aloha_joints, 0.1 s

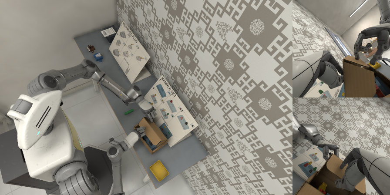R joints 8 33 -68 105 -79 -60 104, 485 -59 147, 79 13 -60, 59 10 80, 21, tips 14 24 134, 16 76 135, 6 47 80, -11 44 71. L joints 40 38 -74 83 -1 27 49, 578 -26 149, 13 -70 -71, -13 69 -71, 0, tips 17 -42 132, 21 -53 135, 7 -47 73, -11 -44 65. Torso joints 913. Base. Camera 215 -379 1386, 30 37 -88, 87 -49 8
[0.698, 0.669, -1.300, 1.457, -0.021, 0.474, 0.854, 0.00, 0.017, -0.042, 0.132, 0.021, -0.053, 0.135, 0.007, -0.047, 0.073, -0.011, -0.044, 0.065, 0.136, 0.568, -1.179, 1.837, -1.372, -1.041, 1.820, 0.21, 0.014, 0.024, 0.134, 0.016, 0.076, 0.135, 0.006, 0.047, 0.080, -0.011, 0.044, 0.071, 0.913, 0.000, 0.000, 0.000]

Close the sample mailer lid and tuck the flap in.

[0.682, 0.667, -1.298, 1.467, -0.025, 0.468, 0.845, 0.00, 0.018, -0.044, 0.132, 0.020, -0.056, 0.135, 0.007, -0.047, 0.071, -0.011, -0.045, 0.063, 0.116, 0.566, -1.180, 1.855, -1.308, -1.030, 1.771, 0.20, 0.014, 0.024, 0.134, 0.016, 0.073, 0.135, 0.006, 0.047, 0.079, -0.011, 0.044, 0.071, 0.913, 0.000, 0.000, 0.000]
